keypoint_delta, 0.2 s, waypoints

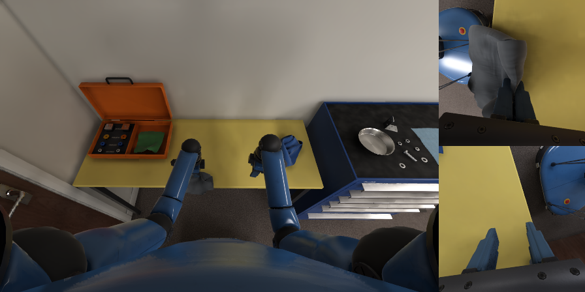R 160 770 362, -10 99 2, -17 0 -99, 46. L -113 846 375, 0 100 -7, 1 7 100, 7. Base. Head 0 57. Camera 887, 0 84 54, 100 0 0

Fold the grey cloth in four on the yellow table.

R500500500 L500503520500499487500498496 B500500500
